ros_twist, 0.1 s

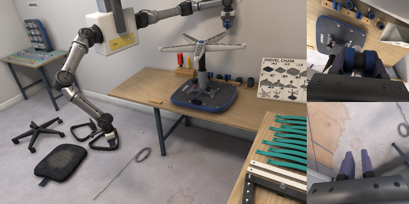R 436 -435 711, -1 0 -100, -94 33 1, 18. L 477 709 1138, 1 -2 -100, 91 42 0, 46. Base. Camera 1512 -859 1640, -69 50 -52, 65 75 -14

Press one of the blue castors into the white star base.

right_twist: {linear: {x: 0.000, y: 0.000, z: 0.000}, angular: {x: 0.00, y: 0.00, z: 0.00}}
right_gripper: {position: 0.018}
left_twist: {linear: {x: -0.001, y: 0.000, z: -0.021}, angular: {x: 0.00, y: 0.00, z: 0.00}}
left_gripper: {position: 0.036}
cmd_vel: {linear: {x: 0.000, y: 0.000}, angular: {z: 0.00}}
